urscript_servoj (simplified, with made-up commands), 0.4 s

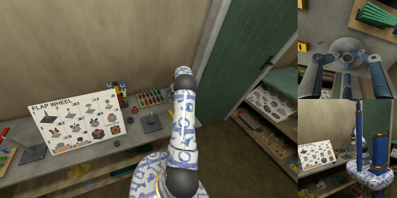R joints 24 54 -4 64 4 61 -17, 596 -266 19, 1 0 -100, 98 -21 1, 26, tips 0 -21 145, 18 11 146, -18 10 145. Torso joints 522. Base. Camera 17 127 688, 67 -21 -72, -30 -96 0
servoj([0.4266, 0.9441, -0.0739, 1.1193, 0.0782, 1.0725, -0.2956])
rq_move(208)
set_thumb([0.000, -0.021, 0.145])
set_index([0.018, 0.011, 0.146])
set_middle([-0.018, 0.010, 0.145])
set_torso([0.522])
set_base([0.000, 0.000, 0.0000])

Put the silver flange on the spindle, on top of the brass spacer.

servoj([0.4259, 0.8951, -0.0761, 1.0949, 0.0749, 1.1438, -0.2930])
rq_move(235)
set_thumb([0.000, 0.004, 0.131])
set_index([-0.014, -0.009, 0.122])
set_middle([0.014, -0.008, 0.122])
set_base([0.000, 0.000, -0.0002])
